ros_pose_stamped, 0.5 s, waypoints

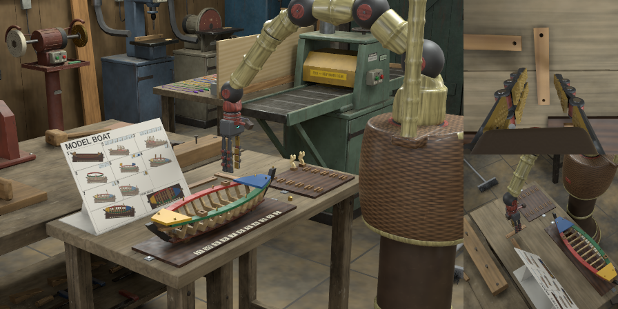R 713 98 47, -1 1 -100, 5 -100 -1, 44. Camera -837 1945 828, 62 -73 -29, -77 -64 0
pose: {position: {x: 0.7128, y: 0.0976, z: 0.0473}, orientation: {x: -1.000, y: -0.025, z: 0.006, w: 0.003}}
gripper: {position: 0.0444}

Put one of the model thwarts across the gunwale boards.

pose: {position: {x: 0.7172, y: 0.0952, z: 0.0143}, orientation: {x: -1.000, y: -0.025, z: -0.002, w: 0.000}}
